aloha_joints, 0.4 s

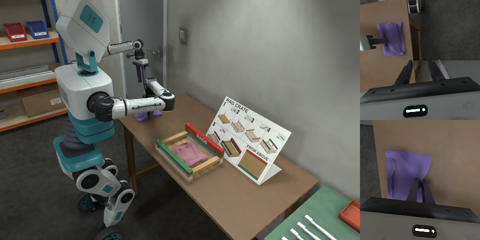R joints 84 11 -94 89 -95 80 -101, 434 28 15, 0 8 -100, -1 -100 -8, 13. L joints 91 48 -76 88 96 -100 -132, 506 250 162, 0 -14 -99, -10 99 -14, 50. Torso joints 303. Base. Camera -269 -1211 941, 51 66 -56, 81 -59 4
[1.588, 0.839, -1.326, 1.542, 1.682, -1.737, -2.312, 0.39, 1.467, 0.197, -1.634, 1.562, -1.653, 1.405, -1.759, 0.10, 0.303, 0.000, 0.000, 0.000]

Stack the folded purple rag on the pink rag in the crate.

[1.588, 0.839, -1.326, 1.540, 1.682, -1.737, -2.313, 0.39, 1.466, 0.189, -1.634, 1.552, -1.653, 1.404, -1.761, 0.05, 0.303, 0.000, 0.000, 0.000]
